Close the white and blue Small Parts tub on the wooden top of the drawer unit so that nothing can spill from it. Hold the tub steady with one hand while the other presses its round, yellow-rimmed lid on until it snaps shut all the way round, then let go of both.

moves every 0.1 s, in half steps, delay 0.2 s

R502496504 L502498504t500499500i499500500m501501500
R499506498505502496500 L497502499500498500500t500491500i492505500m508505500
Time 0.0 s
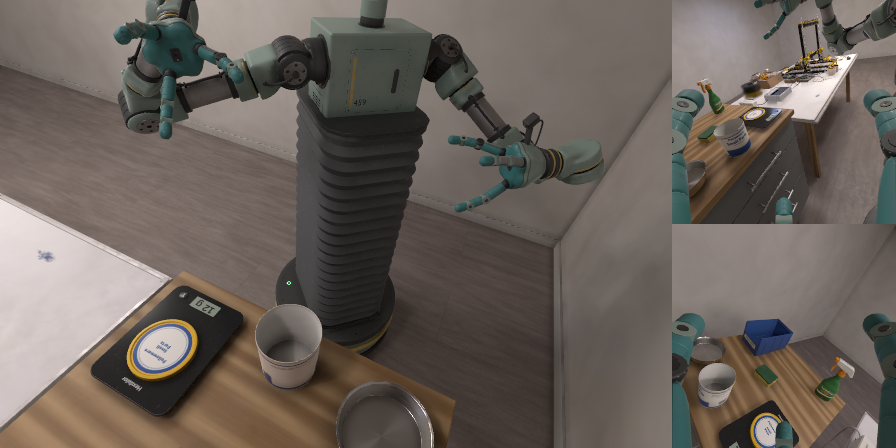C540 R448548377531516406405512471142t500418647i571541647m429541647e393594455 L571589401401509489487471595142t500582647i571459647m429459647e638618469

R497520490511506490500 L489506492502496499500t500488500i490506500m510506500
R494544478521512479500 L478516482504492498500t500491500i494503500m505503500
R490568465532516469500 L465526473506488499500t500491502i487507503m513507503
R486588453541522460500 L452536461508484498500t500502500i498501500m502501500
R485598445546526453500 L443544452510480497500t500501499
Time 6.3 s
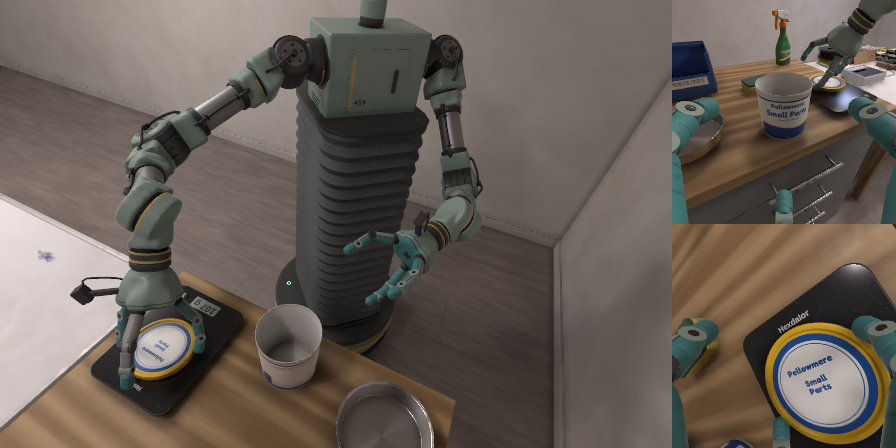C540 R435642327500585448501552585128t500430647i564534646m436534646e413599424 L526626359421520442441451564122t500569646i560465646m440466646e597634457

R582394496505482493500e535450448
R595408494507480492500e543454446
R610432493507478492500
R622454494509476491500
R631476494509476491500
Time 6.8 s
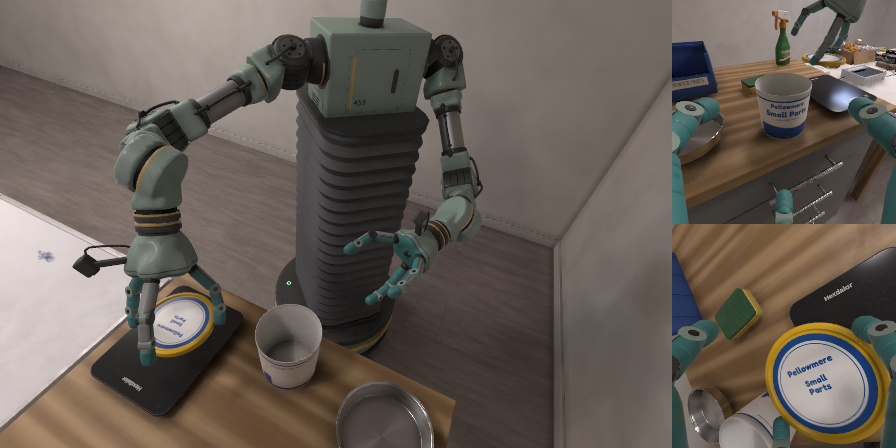C540 R446621326507586450495550586128t500430647i564534646m436534646e417590417 L526626359421520442441451564122t500569646i560465646m440466646e597634457

R632490494509478491500
R632496492506478490500
R625500493506478490500
R607500495505482493500e566490461
R581498498505486496500
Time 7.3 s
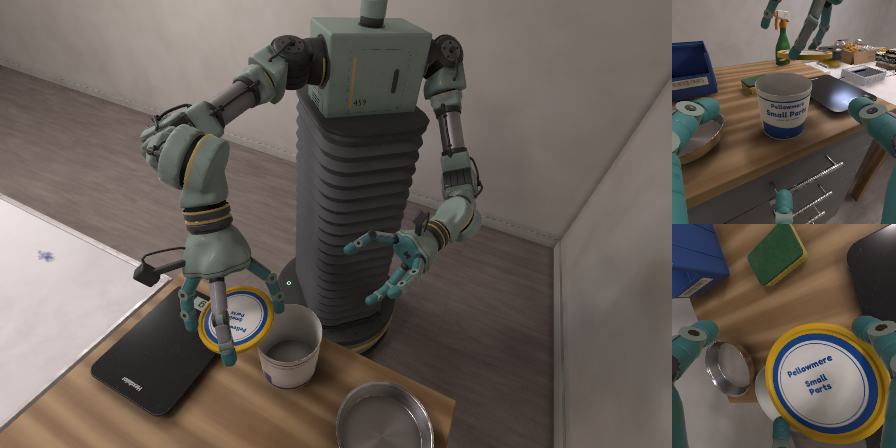C540 R474614324521588459483545588128t500430647i564534646m436534646e430587406 L526626359421520442441451564122t500569646i560465646m440466646e597634457

R549498501503492496500
L500496504
R508496503
hold
hold
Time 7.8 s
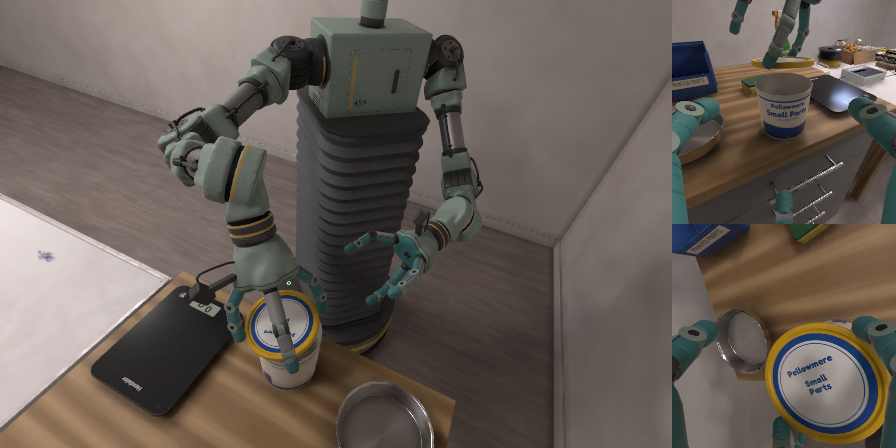C540 R490615323528589464476543587128t500430647i564534646m436534646e438586401 L526626359421520442441451564122t500569646i560465646m440466646e597635457

hold
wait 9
R502510504503500501500
R504522505505498502500
R506532508508498503500
R508530512506498504500
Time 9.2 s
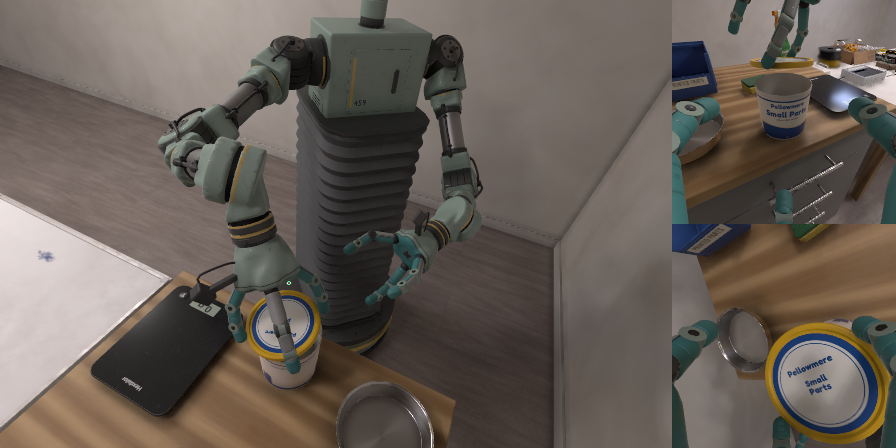C540 R490615323528589464476543587128t500430647i564534646m436534646e439586401 L526626359421520442441451564122t500569646i560465646m440466646e597635457

R510522515
R511510519502500504500
R511502519499500503500
R511500519495500504500
R510502515487500511500
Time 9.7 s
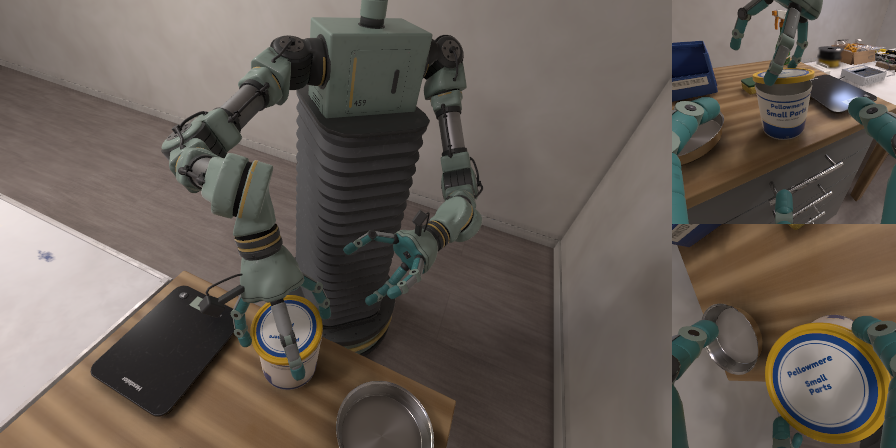C540 R492621325527591468475539589128t500430647i564534646m436534646e440588401 L526626359421520442441451564122t500569646i560465646m440466646e597635457

R510506515478500515500
R509506514477500518500e488506508
R508506512478500515500e489502505
R506500508t500499500i494500502m506500502
Rt500495500i499503501m501503501
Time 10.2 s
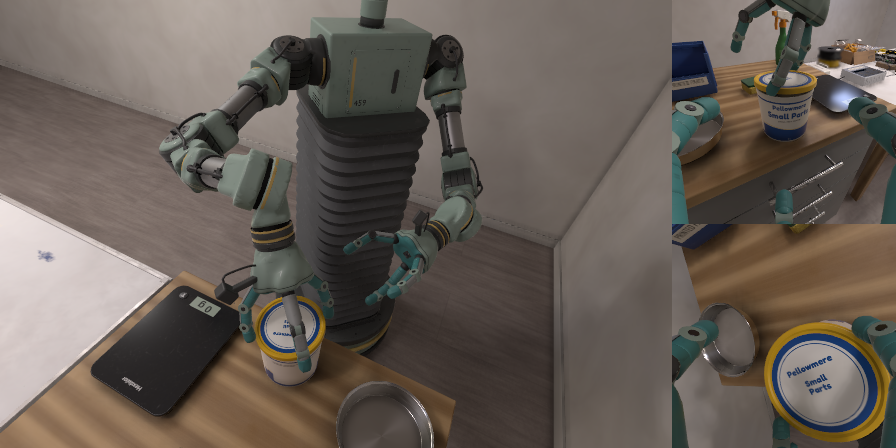C540 R493622327521589460472545585128t500430647i564534646m436534646e437590403 L526626359421520442441451564122t500569646i560465646m440466646e597635457

Rt500493500i502505501m498505501
Ri502504500m498504500
Ri502503500m498503500
Ri501501500m499501500
hold
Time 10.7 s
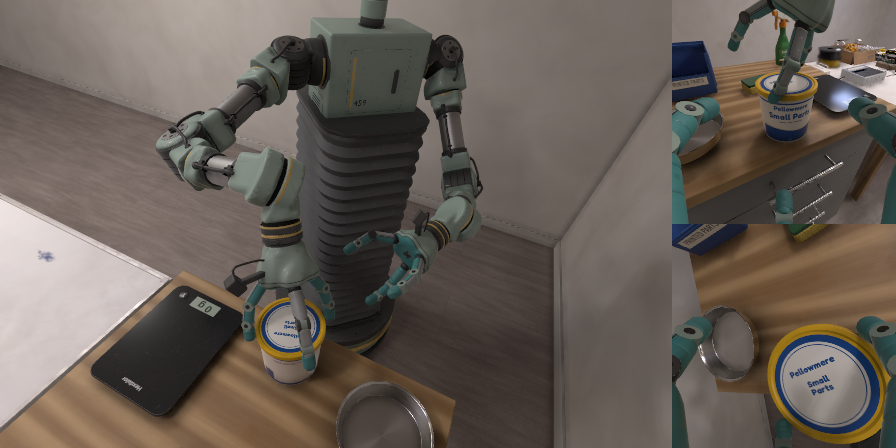C540 R494623328517587454470549582137t500423647i567538646m434538647e436589403 L526626359421520442441451564122t500569646i560465646m440466646e597635457

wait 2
R502484504 L492502497503500496500t500502500i502499500m499499500
R502472504t500504499i496497500m504498500 L482508491506500490500
R502466504t500512499i489494500m510494500 L465514479514500482500t500501500
R499472503i489494500m510494500 L453520472518500473500
R500482504501500502500t500509500i490494500m510494500 L442526464523500469500
R498492505504500503500t500505500i490494500m510494500 L439530461524500466500
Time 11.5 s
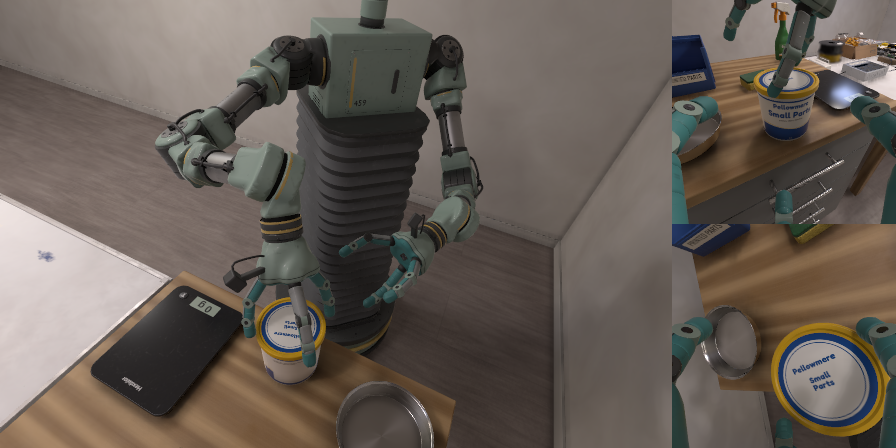C540 R494620328517587454470549582131t500427647i563537647m436537647e436588403 L523627358422525443439451563125t500571646i561465647m440465647e595632454

R499498507506500504500t500504500i496497500m509495500 L438530459524500466500
R500500509508500503500t500505500i496497500m504498500 L439528461524500466500
R501502511508500503500t500507500i497498500m503498500 L442524464520500473500
R501504511510500502500t500498500i495498500m503498500 L449518467515500480500
R500506509508500503500t500500501i492496500m508496500 L457512472
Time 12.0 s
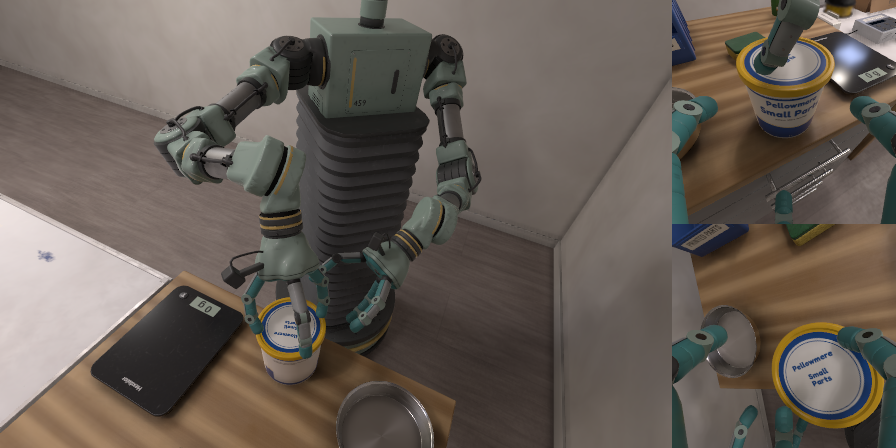C540 R493619328516589457469546583103t500438646i551530647m450529647e437586402 L511635349430550449429457555125t500571646i561465647m440465647e585618441

R501508506506500504500t500503500i499499500m501500500 L465508479
R501510506504500503500t500504500i498499500m502499500 L472504483
R503510505t500504500i503501500m497501500 L475502485t500495500i496502500m504502500
R502510504t500502500i502501500m498501500 L483502493t500487500i489506500m510506500
R502508504 L490502498m511506500
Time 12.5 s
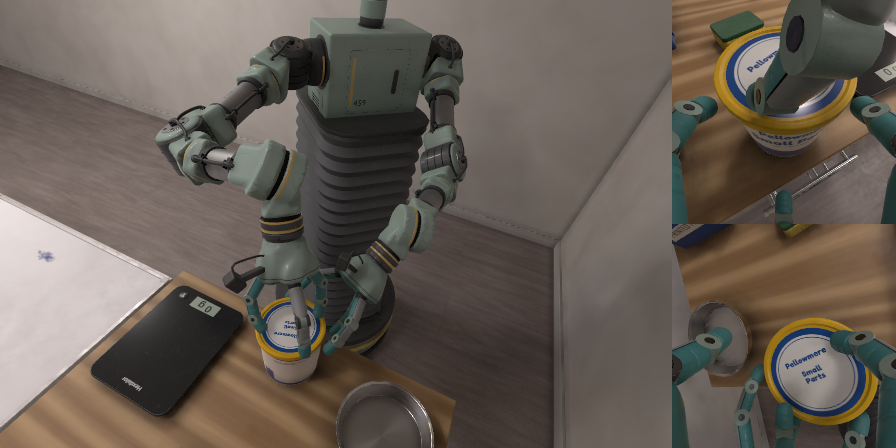C540 R493621329514591461469541586093t500442647i546526647m455527647e438585402 L502638343435560453425460553125t500571646i561465647m440465647e571605435

Lt500491500i490506500m510506500
R502506504 Lt500506500i501501500m510506500
R501506502i501502500m498502500 Lt500502501i496505501m502502500
Lt500499501i494505501m502502500
Rm497503500 Li493505501
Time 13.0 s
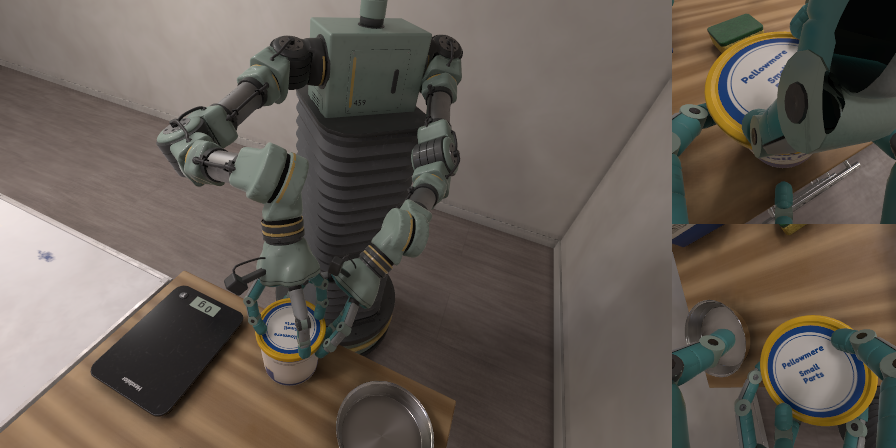C540 R493622330514591462469541586093t500445647i548526647m454526647e438586402 L499639341435559453425460553105t500563646i554467646m452472646e566602434

R501508502i501502500 Lt500492500i490506500m505502500
R501512502i501503500m497503500 L501498506i490507500m505502500
R501516502 L502500504
R501526502m497503500 Le495484494
R501536502i502503501m496504500 L501500502m501501500
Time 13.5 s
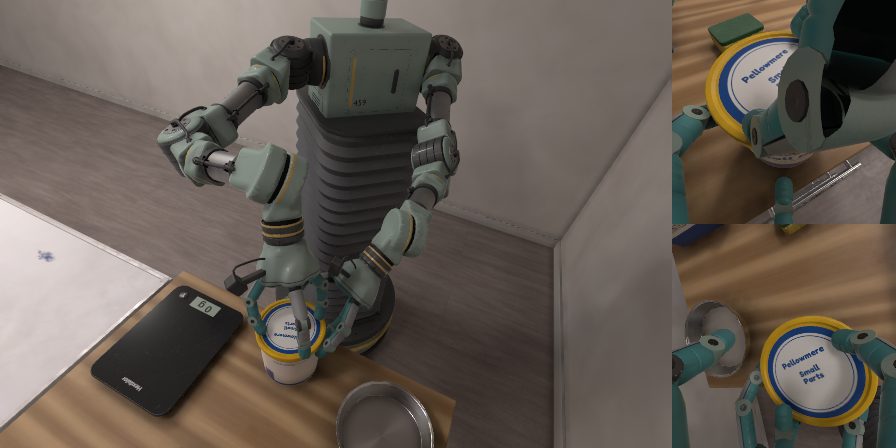C540 R493622329514591462468541586093t500445647i547527646m453527646e438586402 L499639341435559453425460553100t500563647i552468646m457475647e566602434

R500546500i502504501 L502502499
R500552500
R501552497i502506502m496506501 L501502497e491482495
Ri502507502m496507502 Li492509501e498486496
R502542495i502509502m496509502 L499500498
